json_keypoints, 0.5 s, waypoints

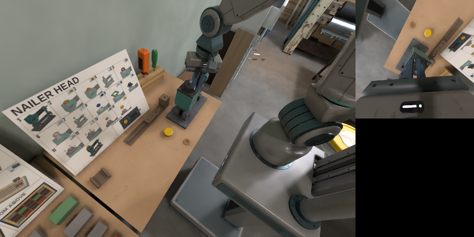R 411 -2 256, 0 0 -100, 75 66 0, 8. Base. Camera 253 453 650, 24 -56 -79, -81 -57 16
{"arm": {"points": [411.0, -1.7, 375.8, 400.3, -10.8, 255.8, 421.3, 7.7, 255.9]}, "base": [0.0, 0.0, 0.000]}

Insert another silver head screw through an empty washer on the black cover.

{"arm": {"points": [410.2, -2.5, 348.9, 400.6, -10.7, 228.9, 419.4, 6.0, 228.9]}}
